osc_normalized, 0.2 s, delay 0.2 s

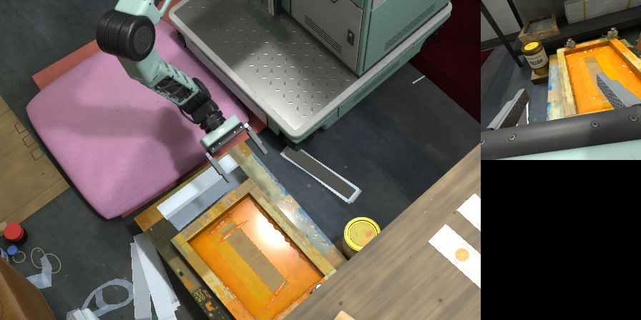R 490 287 253, 3 93 -37, 100 -3 0, 110. Camera 951 1008 2142, -22 -36 -91, -75 65 -7

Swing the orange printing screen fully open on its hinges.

[0.001, -0.002, -0.020, 0.000, 0.000, 0.000, -1.00]
